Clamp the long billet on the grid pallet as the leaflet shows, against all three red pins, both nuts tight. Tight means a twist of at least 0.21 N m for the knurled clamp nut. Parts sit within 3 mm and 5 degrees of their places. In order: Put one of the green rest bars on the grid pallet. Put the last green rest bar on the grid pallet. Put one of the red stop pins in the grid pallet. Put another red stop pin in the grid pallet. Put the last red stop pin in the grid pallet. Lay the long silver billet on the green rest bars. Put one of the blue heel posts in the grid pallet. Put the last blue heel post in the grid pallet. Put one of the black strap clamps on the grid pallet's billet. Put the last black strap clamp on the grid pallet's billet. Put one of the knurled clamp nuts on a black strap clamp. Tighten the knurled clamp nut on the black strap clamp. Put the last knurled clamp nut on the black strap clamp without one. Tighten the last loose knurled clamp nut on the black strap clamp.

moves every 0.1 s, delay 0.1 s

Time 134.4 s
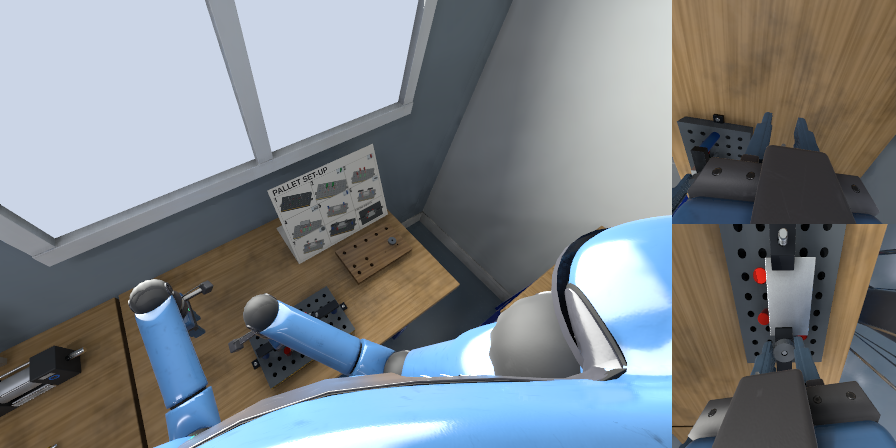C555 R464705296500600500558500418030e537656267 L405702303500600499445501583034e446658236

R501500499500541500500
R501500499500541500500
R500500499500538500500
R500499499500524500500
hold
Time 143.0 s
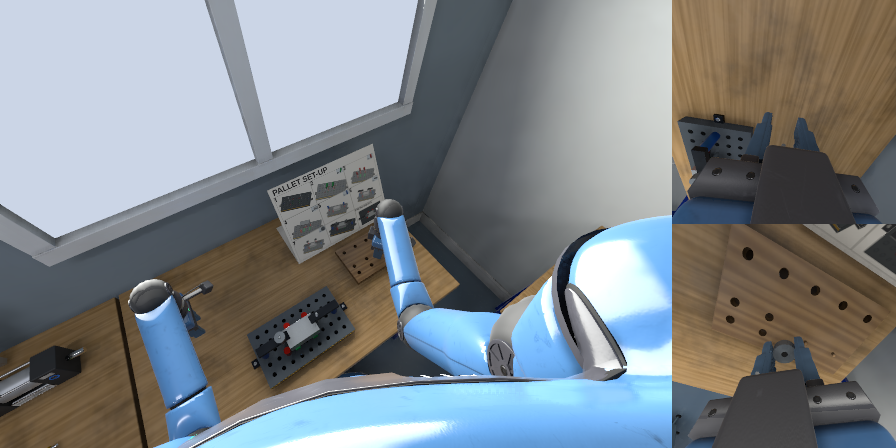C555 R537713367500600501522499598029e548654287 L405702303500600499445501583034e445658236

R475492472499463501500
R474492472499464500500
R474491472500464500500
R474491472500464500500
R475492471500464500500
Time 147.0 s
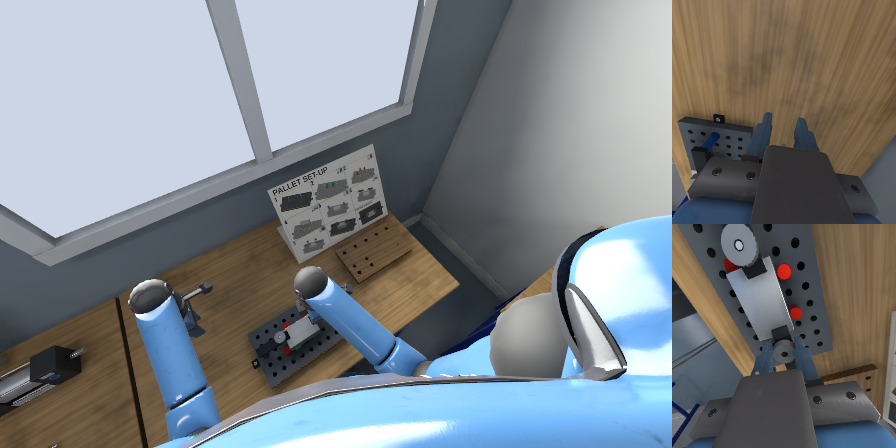C555 R488705313499600501478499598029e550658263 L405702303500600499445501583034e446658236

R503501500500556500500
R503501500500555499500
R503501499499555499500
R503501499499555500500
R502501499500555500500
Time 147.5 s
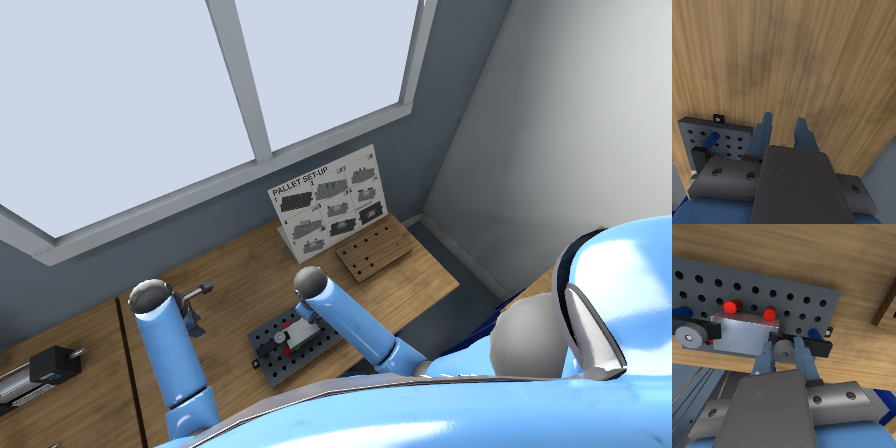C555 R488705313499600501573500568030e550658263 L405702303500600499445501583034e446658236

R502500499500555499500
R502500499499555500500
R502500499499555500500
R502500499500555499500
R502500499500555499500
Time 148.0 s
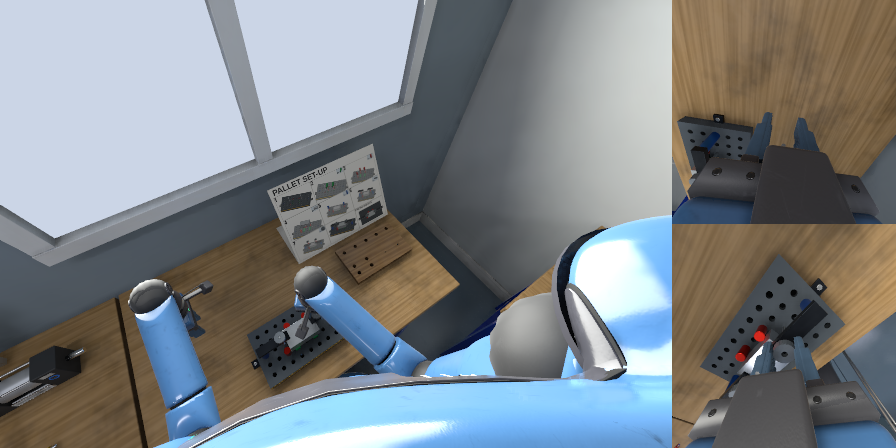C555 R488705313500600500598500482029e550658263 L405702303500600499445501583034e446658236

R501500499500556500500
R501500499500556500500
R501500499499555500500
R501500499499554500500
R501500499500554500500
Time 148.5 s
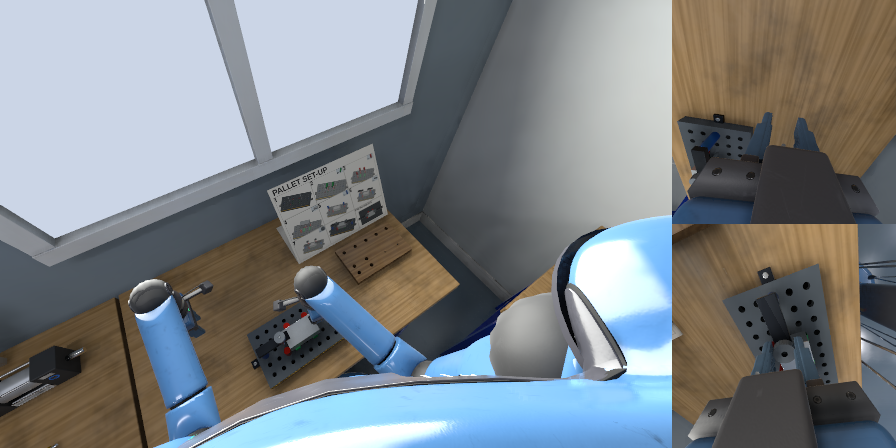C555 R488705313500600500523500403029e550658263 L405702303500600499445501583034e445658236

R500500499500555500500
R500500499500551500514
R500500500500531500509
R501500500500511500500
hold
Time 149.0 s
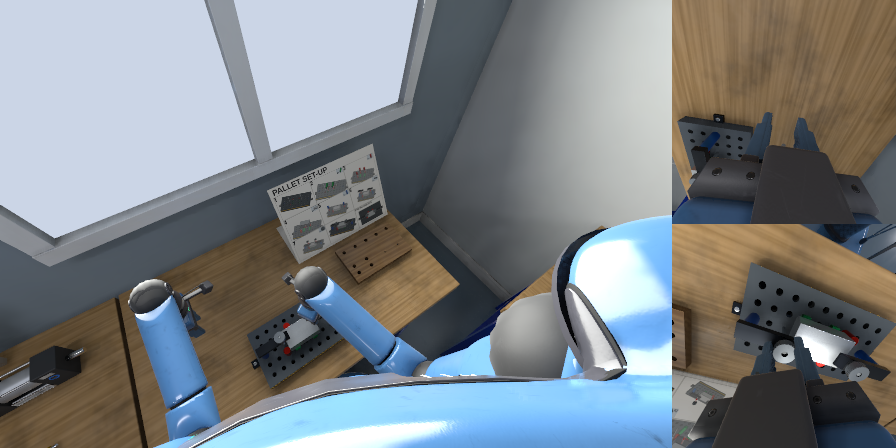C555 R488705313500600500455500411031e550658263 L405702303500600499445501583034e445658236

R500500500
hold
hold
hold
R500500500500476500500
R500500500500453500500
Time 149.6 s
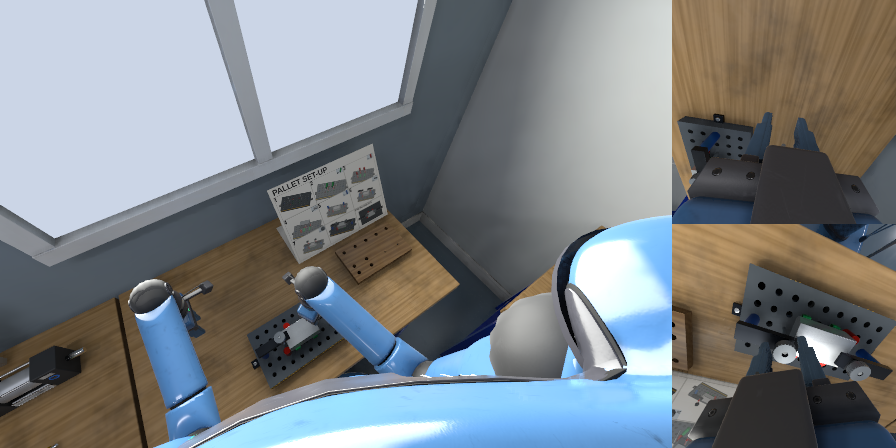C555 R488705313500600500460500409038e550658263 L405702303500600499445501583034e445658236

R500499500500446500500
R500499500500446500500
R500500500500446500500
R500500500500445500500
R500500500500445500500
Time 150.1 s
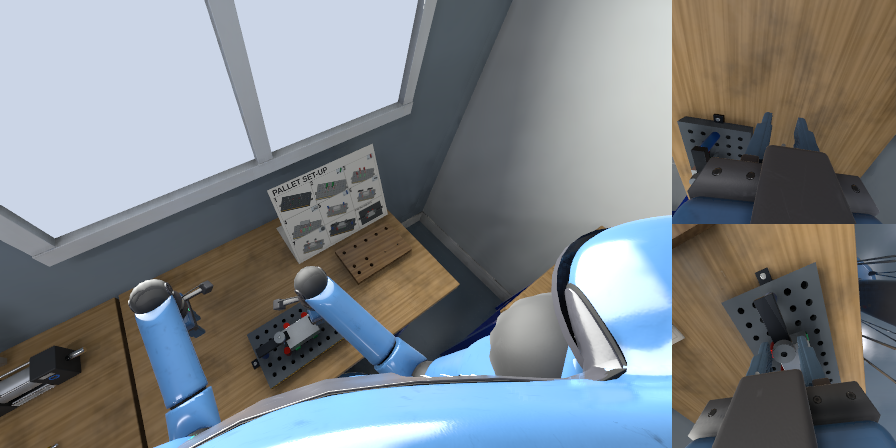C555 R488705313500600500548500413038e550658263 L405702303500600499445501583034e445658236

R500500500500446500500
R500500500500446500500
R500500500500445500500
R501500500500445500500
R501500500500445500500
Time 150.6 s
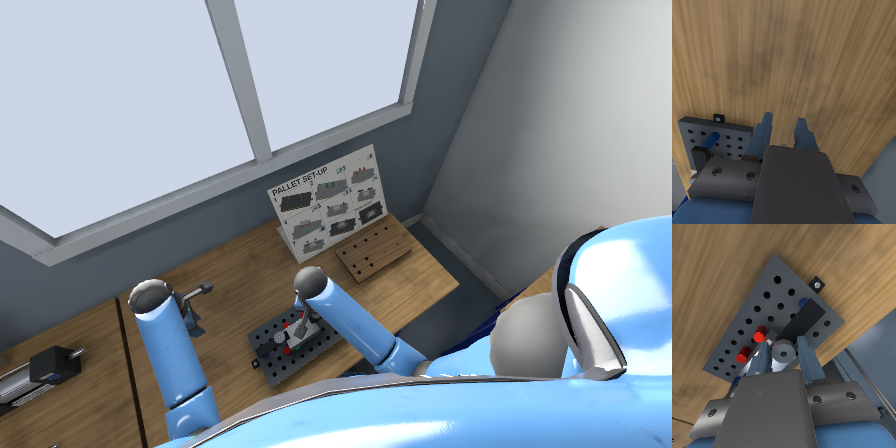C555 R488705313500600500600500509038e550658263 L405702303500600499445501583034e445658236

R500499500500446500500
R500499499500446500500
R500500499500445500500
R500500500500445500500
R500500500500446500500
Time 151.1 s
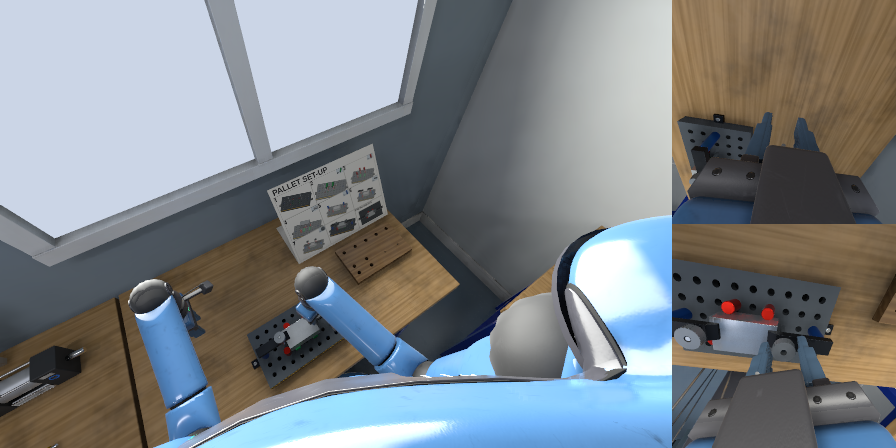C555 R489705313500600500543500590038e550658263 L405702303500600499445501583034e445658236

R500500500500446500500
R500500500500445500500
R500499500500445500500
R500499500500446500500
R500500500500445500500
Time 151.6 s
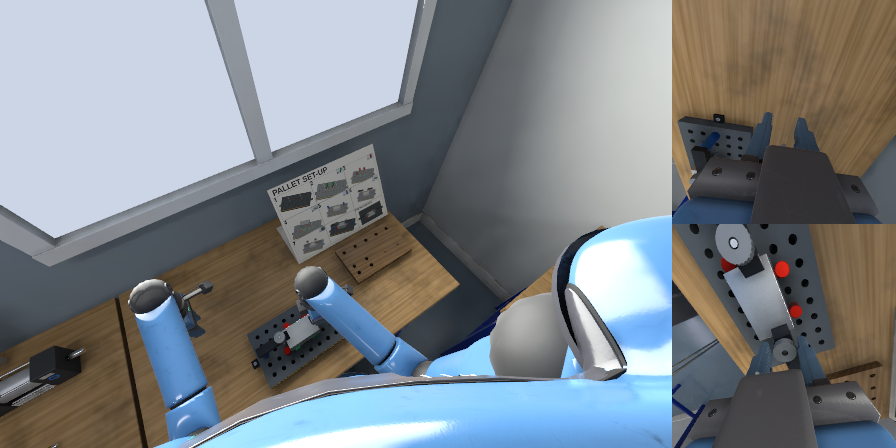C555 R488705313500600500444500583038e550658263 L405702303500600499445501583034e445658236

R500500500500445500500
R500500500500446501500
R500500500500446501500
R500500500500445500500
R500499500501445500500
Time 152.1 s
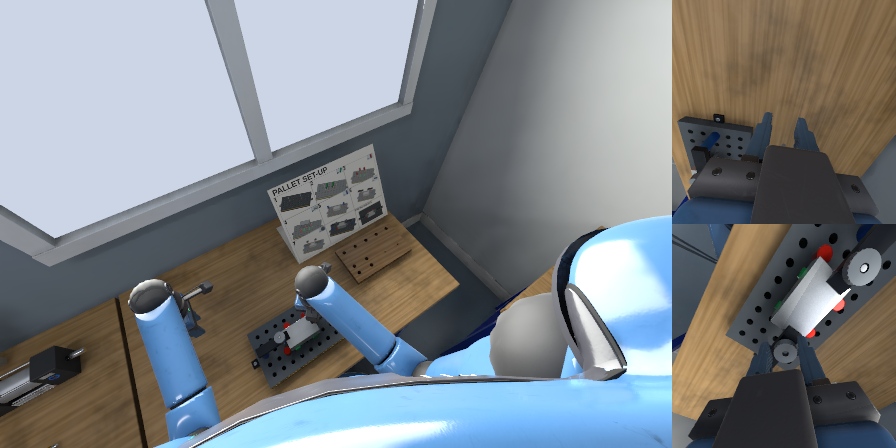C555 R488705313500600499400500493038e550658263 L405702303500600499445501583034e445658236

R500499500500449500500
R500500499500469500500
R500500500500489500500
hold
R500500500500501500462
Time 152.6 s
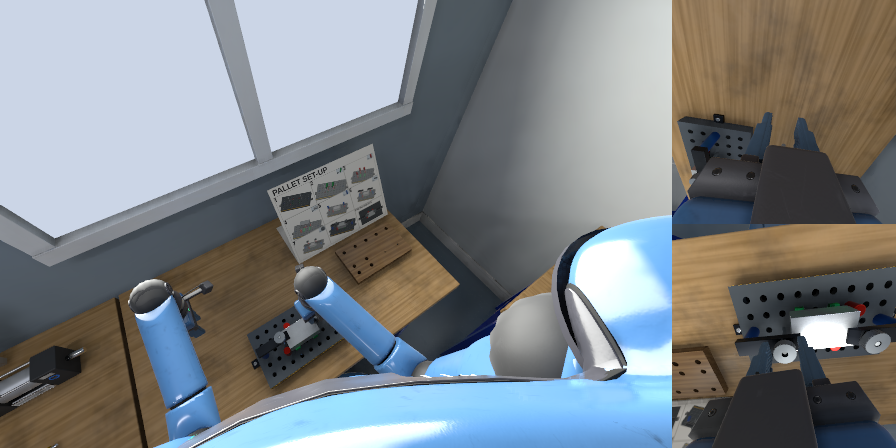C555 R488705313500600500422500438038e550658263 L405702303500600499445501583034e445658236

hold
R500500500500500500500
hold
hold
hold
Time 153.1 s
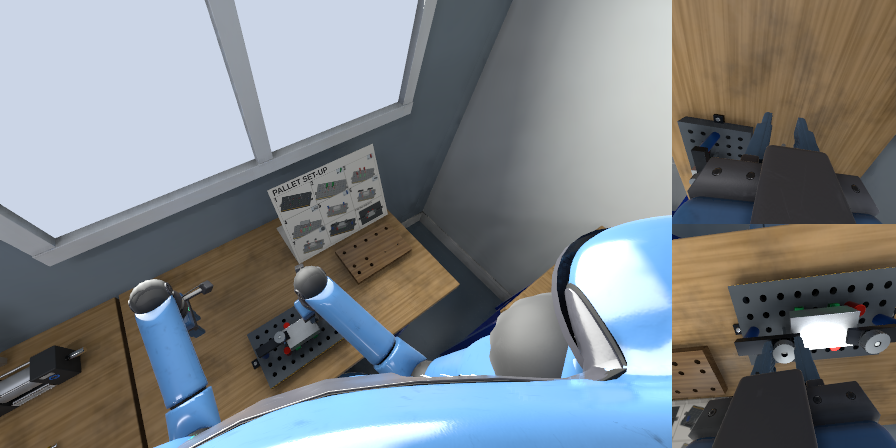C555 R488705313500600500421500438030e550658263 L405702303500600499445501583034e446658236

R501500500500523500500
R501500500500546500500
R501500500500555500500
R501499500500555500500
R501499500500555500500
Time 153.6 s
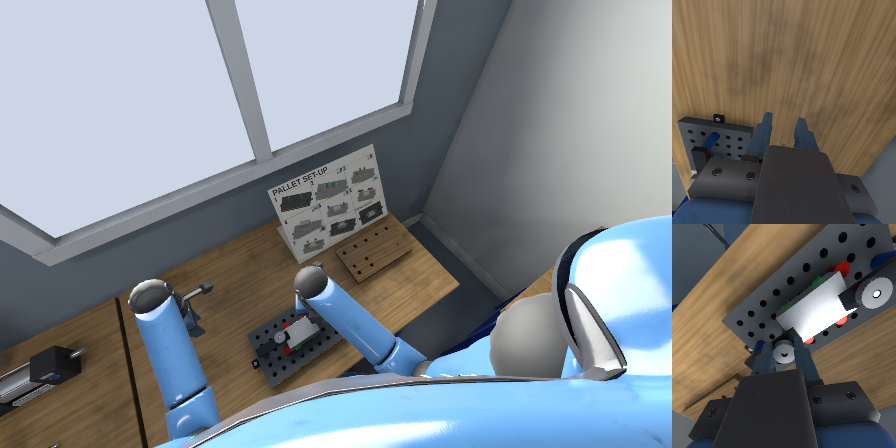C555 R488705313500600500400500509029e550658263 L405702303500600499445501583034e446658236

R501499500500556500500
R501499500500556500500
R502499500500555500500
R502499500500555499500
R502499500500555499500
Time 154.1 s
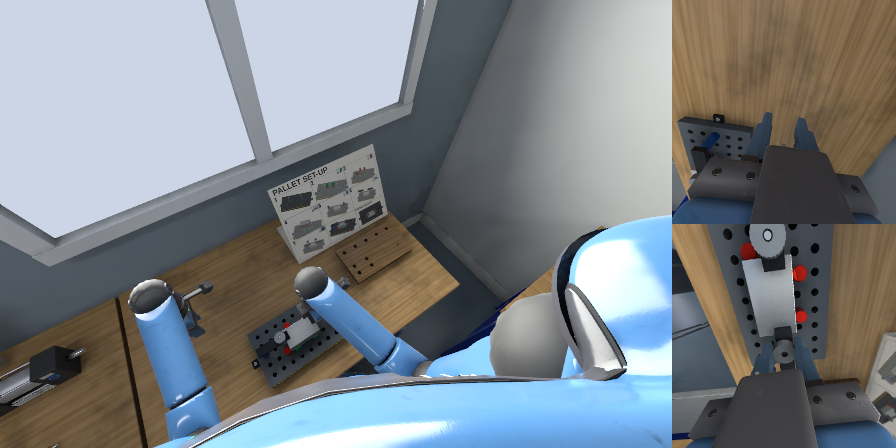C555 R488705313499600500458500591029e550658263 L405702303500600499445501583034e446658236

R502499500500555500500
R502499500500556500500
R502499500500556499500
R502499500500555499500
R502499499500555500500
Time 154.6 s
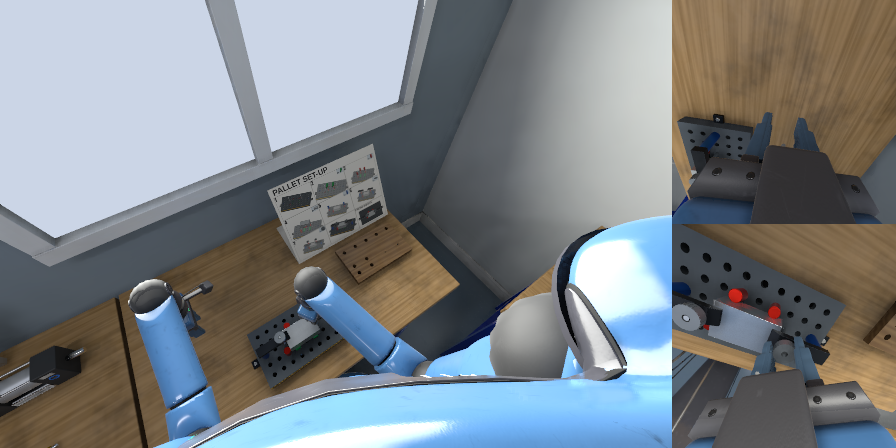C555 R488705313500600500557500582029e550658263 L405702303500600499445501583034e446658236

R502499499500555500500
R502499499500556499500
R502499499500556500500
R502499499500555500500
R502499499499555500500
